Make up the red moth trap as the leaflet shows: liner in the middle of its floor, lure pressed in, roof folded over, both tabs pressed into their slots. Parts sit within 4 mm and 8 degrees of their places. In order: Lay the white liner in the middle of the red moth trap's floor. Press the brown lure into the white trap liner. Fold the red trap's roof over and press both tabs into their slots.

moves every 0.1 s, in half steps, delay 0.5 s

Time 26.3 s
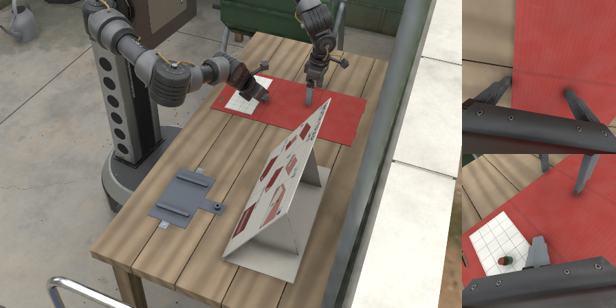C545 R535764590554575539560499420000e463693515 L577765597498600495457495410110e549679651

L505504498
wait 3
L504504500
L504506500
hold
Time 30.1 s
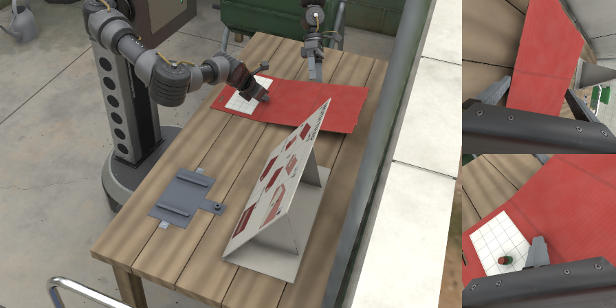C545 R535765590553575539560499420000e463693514 L578751599506568427463433435110e563691708

L492476512458516501500
L493478510459516499494
L492478507460518497500
L493476506460520495487
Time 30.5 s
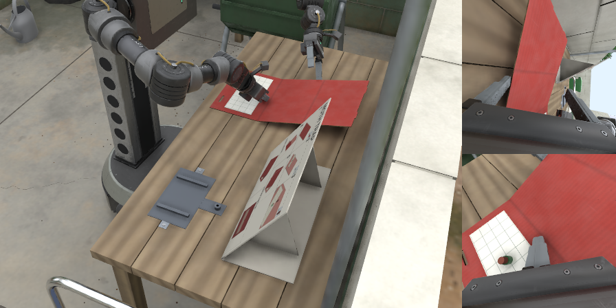C545 R535764590553575539560499420000e463693514 L577746602500545411460418459110e560699722

L495474498461520489500
L498470490464520484483
L498462484468518479500
L497456481472516474477
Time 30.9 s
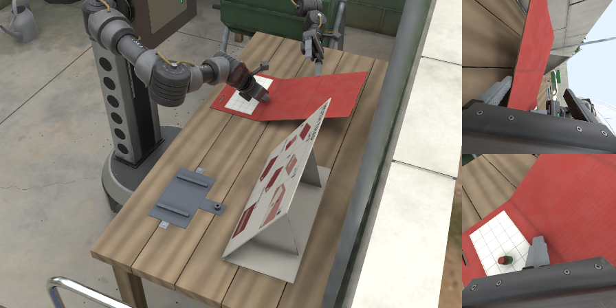C545 R535764590554575539560499420000e463693514 L575742605490520403457411486105e556708729

L495450482477510468500e511488476
L494446484480504462460e511478485
L492444488482500461463e511470496
L488446492482500461500
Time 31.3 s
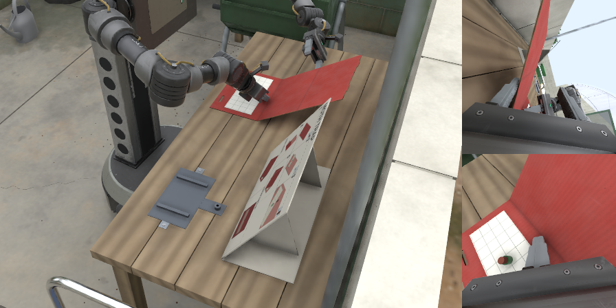C545 R535764590554575539560499420000e463693514 L574737605478499403450414513076e554716727

L486448498484500462500
L488452501485500465500
L490464502489500471500
L495474502492500479500
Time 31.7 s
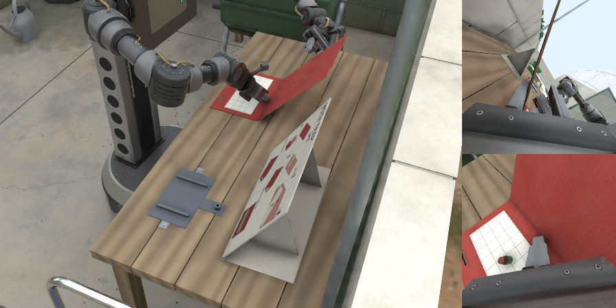C545 R535764590554575539560499420000e463693514 L572726602471490405433431528034e556714723

L497490501496500489500
hold
hold
L505504498499500502481
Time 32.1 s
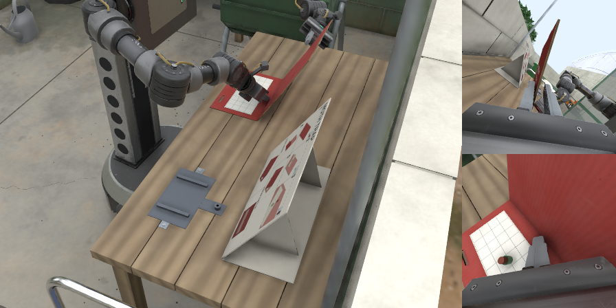C545 R535764590554575539560499420000e463693514 L569716602468488406419453534019e557709724

hold
hold
hold
hold
hold
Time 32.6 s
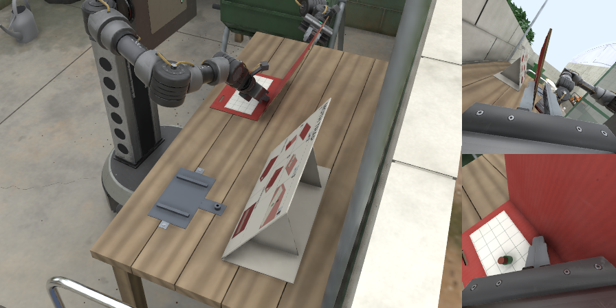C545 R535764590554575539560499420000e463693514 L568714603467487406415460535019e558707725

L508506497497498488500
R497530501 L509508495492498474500
R497510501 L505508498488498464500
R496488500e507474503 L497508501487498461500
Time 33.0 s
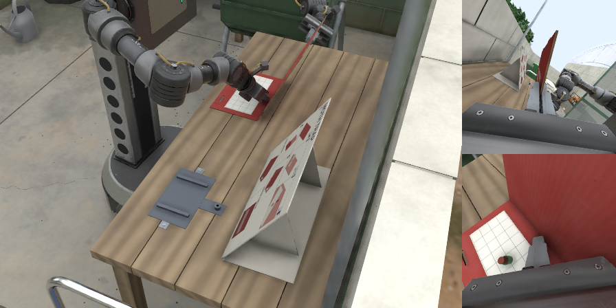C545 R535764590554575539560499420000e463693514 L568714603467487407416460536002e558708724

R484474491498490504500e493462492 L489504506485498460500
R471464481499480502500e471464476 L479502508484500458500e504482502
R454478466499472502500e451478463 L476500509484500458500e503480503
R445490458500466500500e443486461 L476502509486500459500
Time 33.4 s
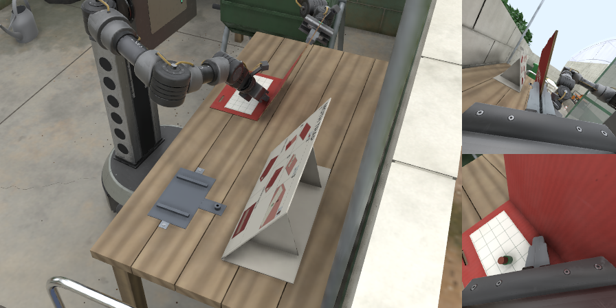C545 R535764590554575539560499420000e463693514 L568714603465486407413467537002e558708723

R441502451500462500500 L479508508486498459500
R441500451500460500500 L478508510484498458500
R443500452500460500500 L476508509486500459500
R444504455500462500500 L476508509486500459500
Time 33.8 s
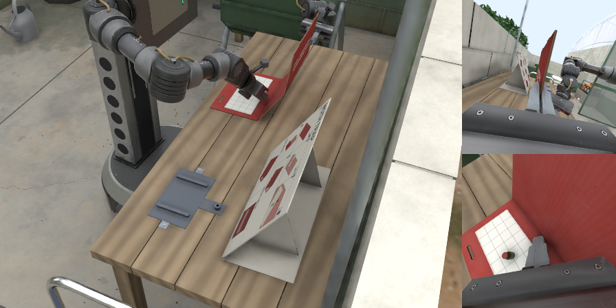C545 R532761588549576542565499424000e461688513 L567715603463485408408494538002e558707723

R454514462499470502500 L476510509486500459500
R468522474499480502500 L478514510486500459500
R484532486 L475512511486500459500
R494536495500496500500 L471510511486500459500
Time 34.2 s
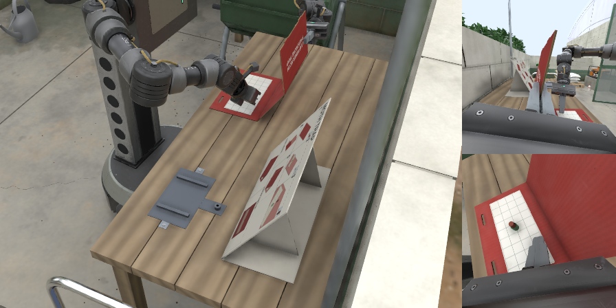C545 R521759580538577552581499442000e450686505 L562715605459485410410522537002e558705725

R498528499 L465508515486500459500e500476509
L460508517484500458500
L460508515485500460500
L461510513485500460500
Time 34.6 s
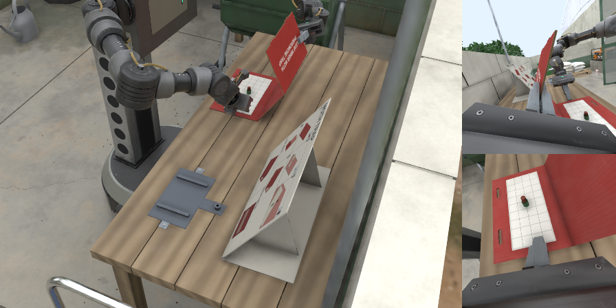C545 R512761572526577559592499460000e443685502 L558717607456487411419549533002e558703726

L461512513485500460500
L460514515485500460500
L463516514485500460500
L465518515485500460500e499480508
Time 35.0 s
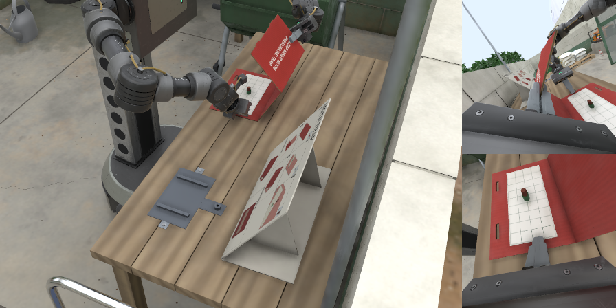C545 R511764572526576560592499462000e442688502 L551718610453490412435572526002e558699728

L466520513485500460500e499484508
L467522514485500460500e498488510
L468524512485500460500
L471526511485500460500
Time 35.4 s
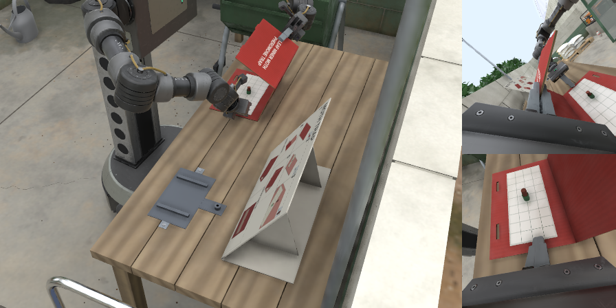C545 R511764572526576560592499462000e442688502 L543720613451493413457588517002e557697731

L473526512484500462500
L475528511484500462500
R500516500 L478528510484500462500
L479530508484500462500
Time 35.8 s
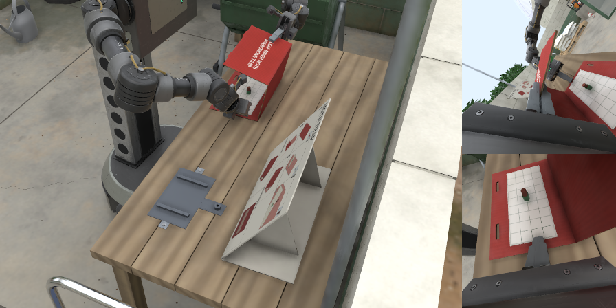C545 R511764572526576560592499462000e442688502 L536723616450497414481598507002e557694733

L481530507484500462500
L481532507484500462500
L486532507484500462500e495516506
L486532507484500462500
